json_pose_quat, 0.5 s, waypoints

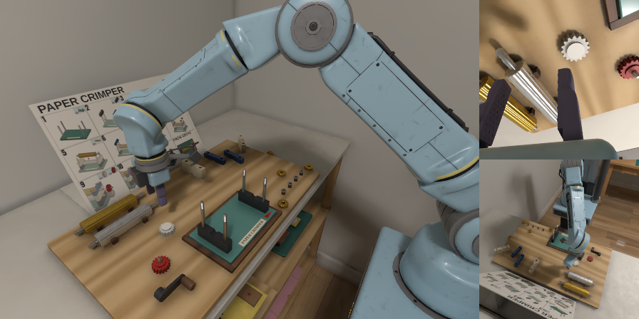R 606 219 896, -7 0 -100, -98 21 6, 50. Camera 207 479 1277, 50 -69 -52, -81 -59 2
{"arm": {"position": [0.606, 0.219, 0.896], "rotation": [0.027, 0.629, -0.777, -0.019], "gripper": 0.050}}

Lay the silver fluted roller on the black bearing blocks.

{"arm": {"position": [0.622, 0.221, 0.888], "rotation": [0.001, 0.707, -0.707, -0.002]}}
